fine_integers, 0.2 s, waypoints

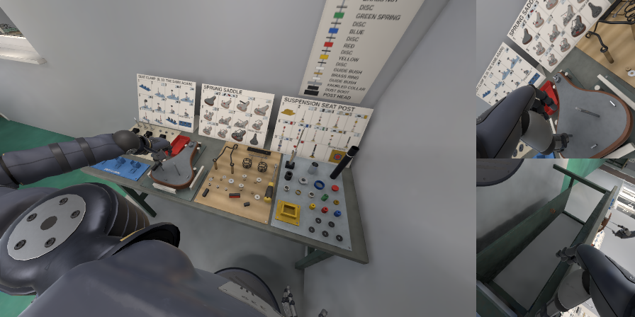R 229 -164 703, 95 -2 -30, -5 98 -22, 96, tips 15 -12 123, 21 106 124, 4 106 125, -13 107 122, -28 104 102. L 338 549 931, -3 18 -98, -98 -21 -1, 30, tips 15 -16 124, 15 -78 125, 6 -44 75, -10 -41 66, -21 -39 59. Head 32 49. Camera 117 41 1447, 56 35 -75, 52 -85 0
22938,-16378,70256,-1940,18661,-1725,9600,1499,-1207,12306,2110,10567,12423,397,10635,12532,-1253,10672,12161,-2814,10439,10221,33761,54886,93086,-23445,18966,2048,3042,1509,-1559,12397,1518,-7827,12519,623,-4374,7458,-980,-4072,6563,-2091,-3937,5932,5509,8495

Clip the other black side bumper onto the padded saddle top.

22934,-16377,70219,-2029,18612,-1697,9600,1492,-1200,12307,2112,10562,12425,393,10631,12533,-1256,10666,12164,-2815,10434,10224,34626,49536,92627,-22987,18973,2556,3089,1524,-1519,12396,1522,-7851,12517,625,-4381,7402,-983,-4060,6513,-2138,-3940,5925,5559,8517
